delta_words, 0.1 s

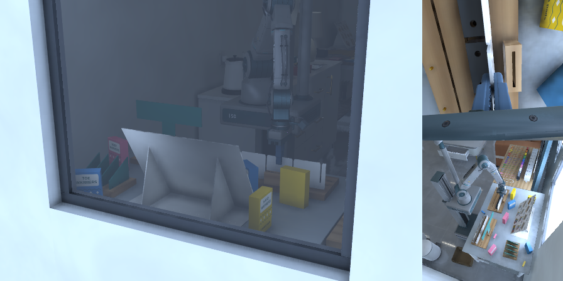R 239 623 1811, 0 100 0, -47 0 -88, 4. Base. Camera 1507, 0 29 96, 100 1 0

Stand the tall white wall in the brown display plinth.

R down 1 away 1 tipaway 0 open 11 B500500500
